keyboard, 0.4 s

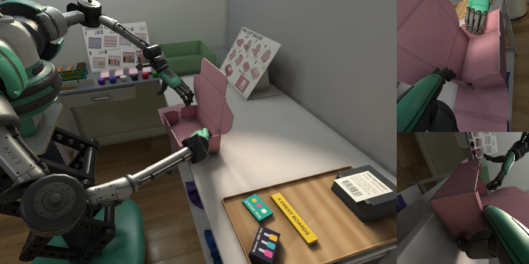R 16 541 625, 47 81 36, -41 -16 90, 4, tips 16 47 122, 20 66 124, 4 67 125, -12 68 121, -27 70 110. L -130 483 906, -4 100 2, -84 -5 55, 96, tips 15 37 107, 21 -130 107, 4 -130 108, -13 -131 104, -31 -125 83. Base. Camera 1346, -2 59 81, 100 3 0

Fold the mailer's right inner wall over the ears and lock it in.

R> r5 x4 thumb 1 1 0 index 0 -2 0 L> a5 f17 s2
